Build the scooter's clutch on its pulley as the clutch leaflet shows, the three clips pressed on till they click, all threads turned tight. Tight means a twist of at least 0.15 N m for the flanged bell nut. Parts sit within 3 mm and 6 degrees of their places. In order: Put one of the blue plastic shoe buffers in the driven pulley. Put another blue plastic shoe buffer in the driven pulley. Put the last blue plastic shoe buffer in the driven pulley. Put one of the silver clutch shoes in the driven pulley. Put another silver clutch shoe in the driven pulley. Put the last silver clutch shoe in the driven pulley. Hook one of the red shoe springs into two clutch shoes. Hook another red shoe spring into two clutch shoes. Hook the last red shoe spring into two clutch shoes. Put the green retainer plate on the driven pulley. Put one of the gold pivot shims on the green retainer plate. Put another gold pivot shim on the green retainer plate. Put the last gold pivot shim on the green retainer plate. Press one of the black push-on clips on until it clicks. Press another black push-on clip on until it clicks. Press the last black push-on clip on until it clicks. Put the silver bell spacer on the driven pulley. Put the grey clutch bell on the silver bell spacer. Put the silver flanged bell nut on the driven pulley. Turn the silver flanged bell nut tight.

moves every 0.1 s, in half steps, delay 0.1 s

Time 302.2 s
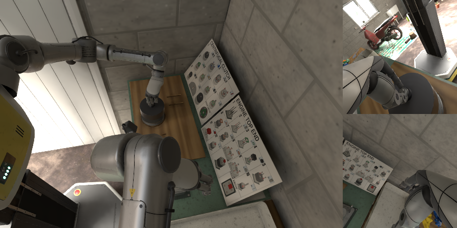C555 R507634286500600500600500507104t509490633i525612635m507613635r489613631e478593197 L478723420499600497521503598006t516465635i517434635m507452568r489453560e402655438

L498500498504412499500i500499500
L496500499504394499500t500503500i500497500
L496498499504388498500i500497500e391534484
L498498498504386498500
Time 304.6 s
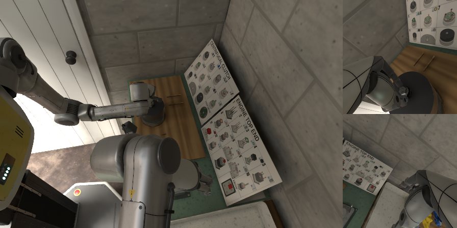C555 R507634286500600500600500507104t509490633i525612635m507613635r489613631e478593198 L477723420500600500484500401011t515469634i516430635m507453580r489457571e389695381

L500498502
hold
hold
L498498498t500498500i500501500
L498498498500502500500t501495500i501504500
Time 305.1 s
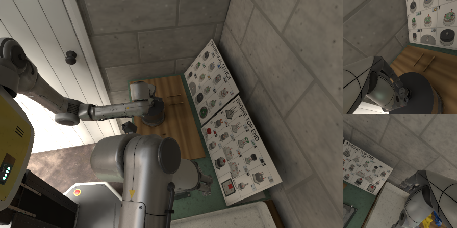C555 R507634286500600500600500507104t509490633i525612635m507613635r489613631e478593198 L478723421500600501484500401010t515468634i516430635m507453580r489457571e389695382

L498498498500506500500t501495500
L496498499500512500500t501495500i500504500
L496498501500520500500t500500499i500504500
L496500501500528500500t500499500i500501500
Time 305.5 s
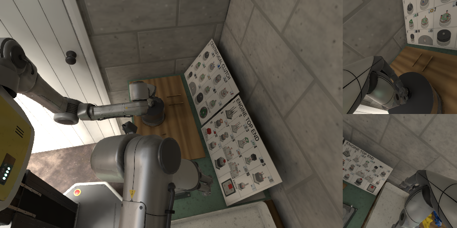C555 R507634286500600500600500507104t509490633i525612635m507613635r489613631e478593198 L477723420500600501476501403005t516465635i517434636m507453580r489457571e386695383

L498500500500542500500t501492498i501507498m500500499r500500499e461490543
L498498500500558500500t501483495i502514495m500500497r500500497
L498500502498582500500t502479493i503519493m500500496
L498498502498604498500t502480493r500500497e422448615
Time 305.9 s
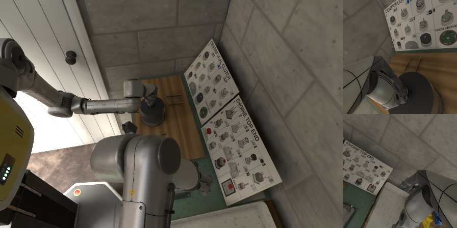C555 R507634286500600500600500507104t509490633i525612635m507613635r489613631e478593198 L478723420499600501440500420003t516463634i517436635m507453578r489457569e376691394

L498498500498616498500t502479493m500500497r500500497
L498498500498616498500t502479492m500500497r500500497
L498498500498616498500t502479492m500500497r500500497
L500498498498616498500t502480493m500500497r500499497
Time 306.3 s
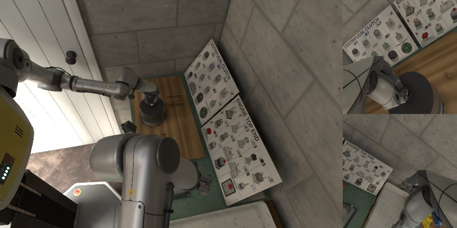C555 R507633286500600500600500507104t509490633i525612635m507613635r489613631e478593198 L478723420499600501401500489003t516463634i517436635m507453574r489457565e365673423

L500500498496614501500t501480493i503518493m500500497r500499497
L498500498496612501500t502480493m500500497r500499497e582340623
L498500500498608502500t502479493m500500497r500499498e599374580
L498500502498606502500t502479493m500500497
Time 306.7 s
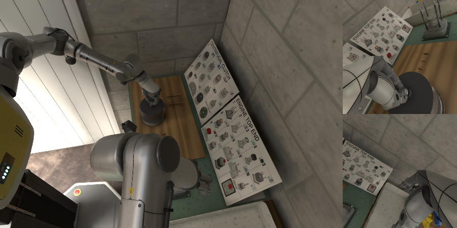C555 R507634286500600500600500507104t509490633i525612635m507613635r489613631e478594198 L478723420500600502422499562003t516463634i517436635m507453571r489455562e378644447

L498498500498608500500t502479493m500499498r500498499
L498498498496614501500t501480493m500499498
L500498498498616502500t501480493m500499499
L500498498498618502500t501480493
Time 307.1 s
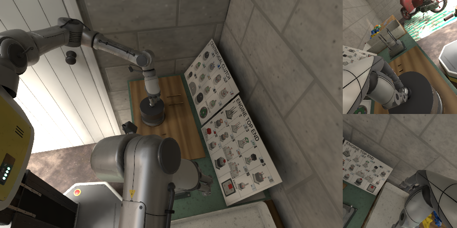C555 R507634286500600500600500507104t509490633i525612635m507613635r489613631e478593198 L478723420501600501488499599003t516463634i517435635m507452568r489453561e397641447

L500498498500618502500t501480493
L498498496500616502500t501480493
L498498496502606504500t501480493
L498498496502590504500t501480493
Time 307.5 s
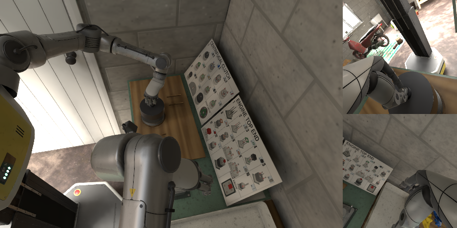C555 R507634286500600500600500507104t509490633i525612635m507613635r489613631e478593198 L478723420501600499562500578003t516463634i517435635m507452568r489453560e415643441

L498498498502560502500t501480493
Lt501480493
Lt501480493
L498498498t501480493
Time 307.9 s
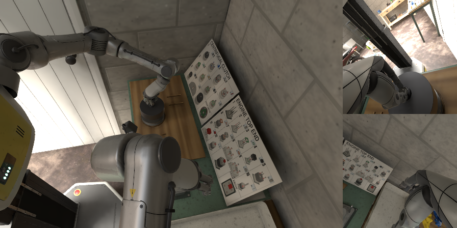C555 R507634286500600500600500507104t509490633i525612635m507613635r489613631e478593198 L478723420500600500581500559003t516463634i517435635m507452568r489453560e420643439

Lt501482494i503517494
L498498498500498500500t500492498i501508498
L498498498500492500500t500501500i500499500
L498498498500476500500
L498498498500458500500t500501500
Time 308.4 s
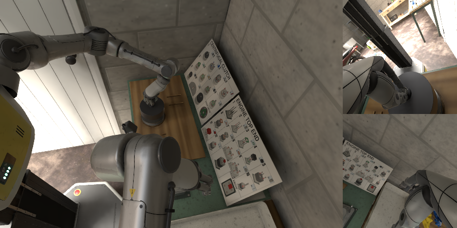C555 R507634286500600500600500507104t509490633i525612635m507613635r489613631e478593198 L478723420500600500578500562005t516464635i517434635m507452568r489453560e419643439

L498498500500430500500i500499500
L498498500500400500500t500501500i500498500
L498498500500382498500t500503500i500497500e413494533
L496498501500376498500t500503499
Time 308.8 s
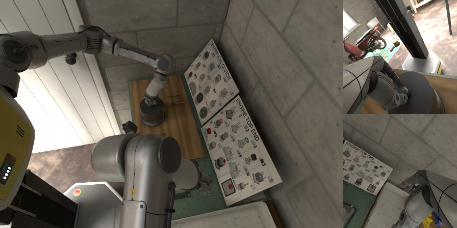C555 R507634286500600500600500507104t509490633i525612635m507613635r489613631e478593198 L478723421499600501533500594008t516466635i517431635m507452568r489453560e406643444

L496496501500378498500
L496496501500378498500t500500499
L498498500502382498500t500499500
L498498496499388496500t500500501m500501502r500501502e400528491
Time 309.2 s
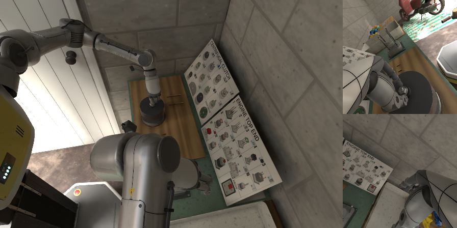C555 R507633286500600500600500507104t509490633i525612635m507613635r489613631e478594197 L477723421498600501450498587011t516468634i517429635m507452568r489453560e386640449

L497498494499392496500i500502500e398580459
L495498493499390496500t500501500m500501503r500501503
L498496496501386496500t500501500m500500505r500501505e423650387
L498496498503382496500m500500505r500501505
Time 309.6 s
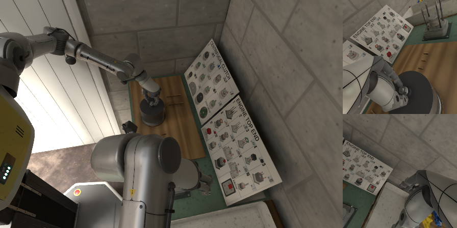C555 R507634286500600500600500507104t509490633i525612635m507613635r489613631e478594197 L477723421498600499404499528010t515468634i517430636m507453570r489455563e367660436

L498498498504378498500r500501505
L499498496504376499500m500500502r500501504
L499498496504374501500m500500502r500501503
L499498496504374501500i499500500m499500502
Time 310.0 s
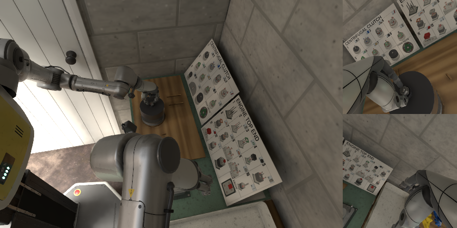C555 R507634286500600500600500507104t509490633i525612635m507613635r489613631e478594198 L477723421500600498416499446011t515469634i517430636m507453575r489456570e370687404

L499498494504376501500m499500502r500500501e608556365
L499498494504378501500m500500502r500500501e619530392
L499498494502382504500m500500502e623512418
L499498494502396504500m500500502
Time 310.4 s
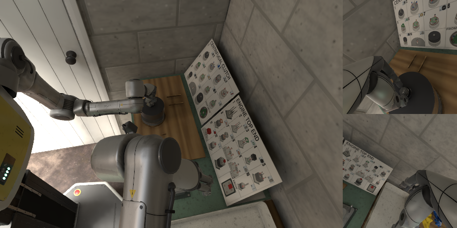C555 R507634286500600500600500507104t509490633i525612635m507613635r489613631e478593198 L477723421501600499487499401011t515469634i516430636m507453577r489457571e391695381

L499496496502420504500m500500502
L499496496502456504500m500500502
hold
hold
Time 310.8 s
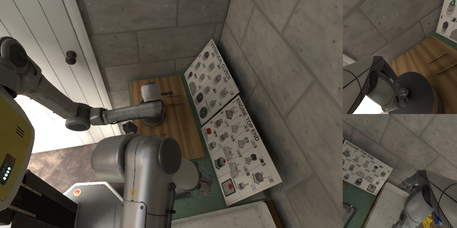C555 R507634286500600500600500507104t509490633i525612635m507613635r489613631e478593198 L477723420500600500533500406011t515469634i516430636m507453580r489457571e403694374

L496498501500500500500
Lt500497500i500503500
Lt501495500i501506500
L498498500500504500500t501495500
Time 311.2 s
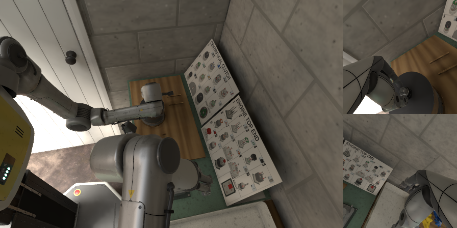C555 R507634286500600500600500507104t509490633i525612635m507613635r489613631e478593198 L477723420500600500533500406009t516468634i516431636m507453580r489457571e403694374

L498498500500508500500t501495500i501506500
L498498500500512500500t500498499i500504499
L498498500500520500500t501490497i502510497m500500498r500500498
L498498500500530500500t502483494i503517493m500500496r500500497
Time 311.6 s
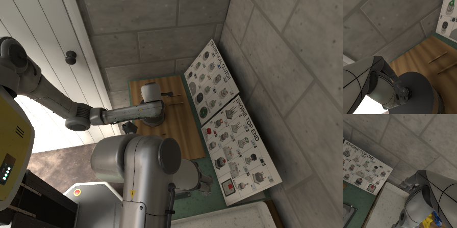C555 R507634286500600500600500507104t509490633i525612635m507613635r489613631e478593198 L477723420500600500527500404005t516465635i517435636m507453580r489457571e400694376

L498498500500546500500t502480493i504520492r500500497e454502534
L498498500500564498500t502480493i503519492m500500497r500500497
L498498500500588498500t502480493i503519493m500500497r500500497e412492572
L498498502500606498500t502480493m500500497r500500497
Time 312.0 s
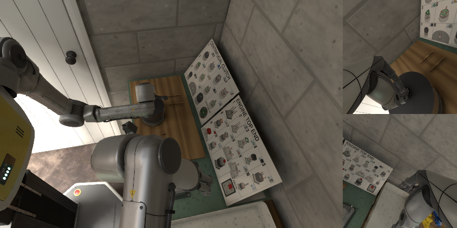C555 R507634286500600500600500507104t509490633i525612635m507613635r489613631e478593198 L477723420499600500490500400003t516464634i518436635m507453576r489456567e387694385

L498498502500614498500t502480493m500500497r500499497e397462612
L498498500498616498500t502480493m500500497r500499497
L498498500498616500500t502480493m500500497r500499497
L498498500498618498500t502480493m500500497r500499497
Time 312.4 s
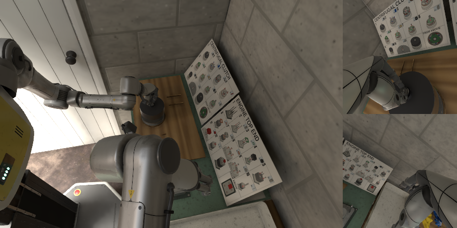C555 R507634286500600500600500507104t509490633i525612635m507613635r489613631e478593198 L477723421499600501422500438003t516463634i519436636m507453572r489456563e369684409

L498498498496616499500t502481493m500499497
L498498496496616501500t502481493r500499498
L498500496496614501500
L498500496496610501500
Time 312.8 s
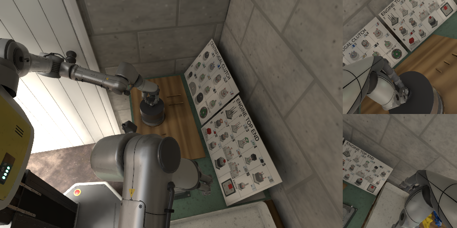C555 R507634286500600500600500507104t509490633i525612635m507613635r489613631e478593198 L478723421499600502401499515003t516463634i519436636m507452569r489454560e368657439

L496498501496604501500e598360586
L496498502498602502500
L496498501498604502500
L496498499498612502500
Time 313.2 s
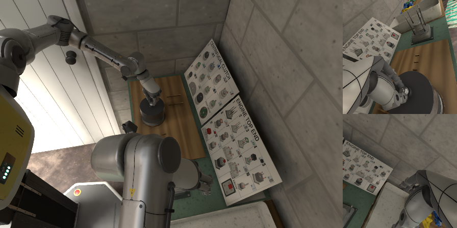C555 R507634286500600500600500507104t509490633i525612635m507613635r489613631e478594197 L478723421500600502437499578003t516463634i519436636m507452568r489454560e386637450

L496498499496616502500
L496498499498618502500
L496498499500618502500
L496498499502616502500
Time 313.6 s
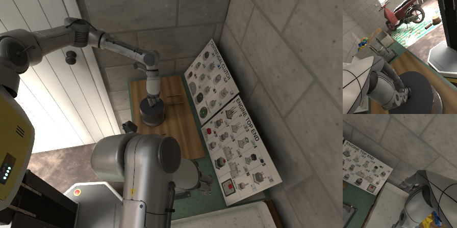C555 R507634286500600500600500507104t509490633i525612635m507613635r489613631e478593198 L478723421501600500513500599003t516463634i519435636m507452568r489454560e406641445

L496498499502616502500
L496498499502616502500
L496498499502616502500e572498467
L496498499504614501500e566478478
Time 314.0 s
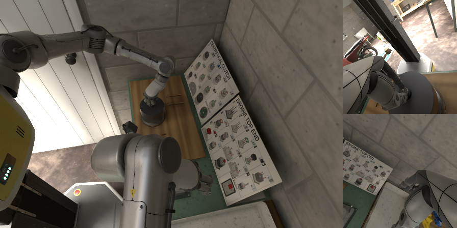C555 R507634286500600500600500507104t509490633i525612635m507613635r489613631e478593198 L478724420501600499581500558003t516463634i519436636m507452568r489454560e421642439

L496498501504602501500e557460489
L496498501502584500500
L496498501500552500500t505480494m500499499r500499500e524484495
L498498500500522500500
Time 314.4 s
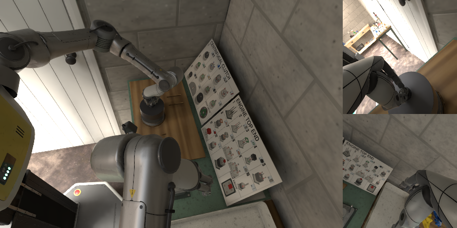C555 R507634286500600500600500507104t509490633i525612635m507613635r489613631e478593198 L477724420500600500600500495003t516464634i519437636m507452568r489454560e428636438

Lt505479493
L498498500t505480493
L498498498500500500500t505480493
Lt506480493
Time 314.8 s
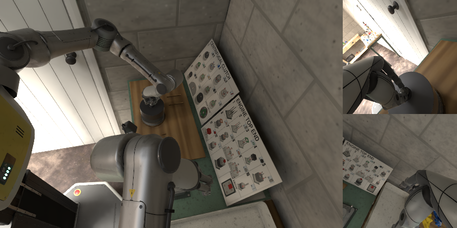C555 R507634286500600500600500507104t509490633i525612635m507613635r489613631e478593198 L477723420500600500599500489004t516464634i519437636m507451567r489453560e429636438

Lt506480493
Lt506480493
L498498498500500500500t506480493
Lt506480493i501519492
Lt506480493
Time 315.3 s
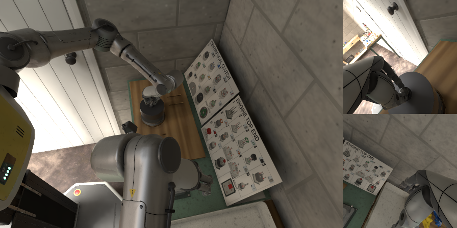C555 R507634286500600500600500507104t509490633i525612635m507613635r489613631e478593198 L477723420499600500599501487004t516464634i519437636m507451567r489453560e430636438

Lt507480493
Lt506480493i503518493
Lt506483494i503516494
L498498498500492498500t502493498i501507498
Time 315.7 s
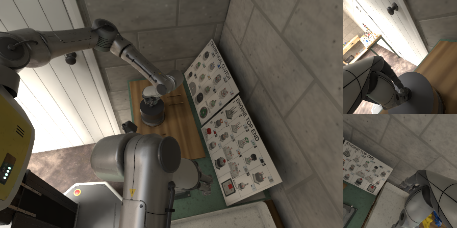C555 R507634286500600500600500507104t509490633i525612635m507613635r489613631e478593198 L477723420499600500599501488004t516464634i517437635m507451567r489453560e429636438

L498498500500484498500t500501500i500499500
L498498500502470498500
L498498500502454500500t500501500
L500498498500428500500i500499500
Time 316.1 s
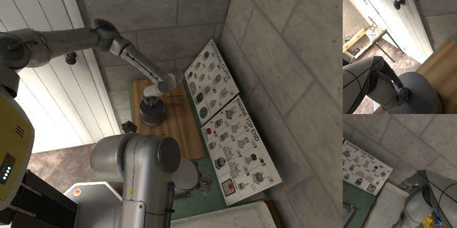C555 R507634286500600500600500507104t509490633i525612635m507613635r489613631e478593198 L477723421500600501600500508007t516466635i517435636m507451567r489453560e428636438

L500498498500402498500t500501500i500498500
L500498498500388498500t499504499i499496499
L498496500498384498500e451494528
L498496500498384498500t500502500
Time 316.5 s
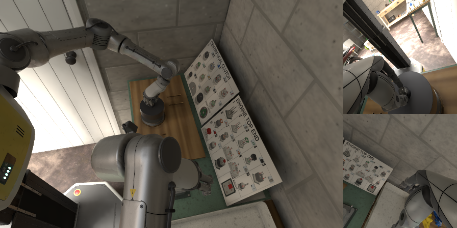C555 R507634286500600500600500507104t509490633i525612635m507613635r489613631e478593198 L478724420500600501568499573012t515469634i516431635m507451567r489453560e420636442

L498496502500382498500i500499500m500500502r500502504
L498498500500382498500t500499500m500503505r500501505
L498496500498382498500t500499500m500503507r500501506e414470535
L496496501500382498500m500501508r500501506
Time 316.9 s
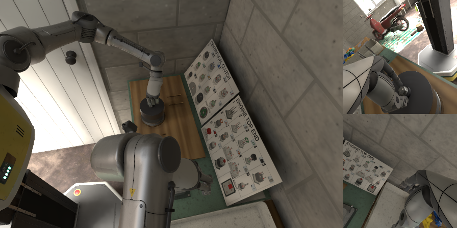C555 R507634286500600500600500507104t509490633i525612635m507613635r489613631e478593197 L478724421499600501492499600012t515469634i516430635m507454572r489455565e404632450

L496498501500384498500r500501505
L496500499499398496500m500499505r500501504
L496498497499416496500r500501502e451482510
L497496492499428496500i500502500e435528498
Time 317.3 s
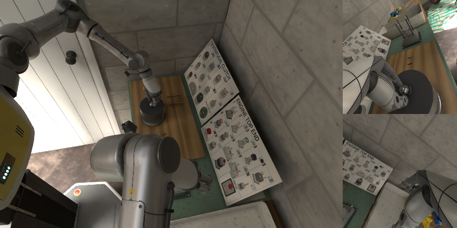C555 R507634286500600500600500507104t509490633i525612635m507613635r489613631e478593197 L478724422498600501428498569012t515469634i516429635m507453579r489456570e391624454

L497498488499424496500e404600472
L497498490501412496500i500501500e386656440
L494498499503398496500m499500501
L494498503504388498500
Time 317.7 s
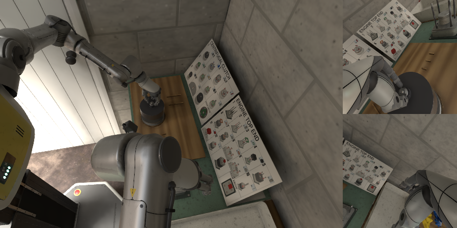C555 R507634286500600500600500507104t509490633i525612635m507613635r489613631e478594197 L478724420499600499401499517011t515469634i517430635m507453579r489457571e371649444

L496496502504384498500r500500501
L500496498504382498500
L499498496504386499500
L498498496504400501500
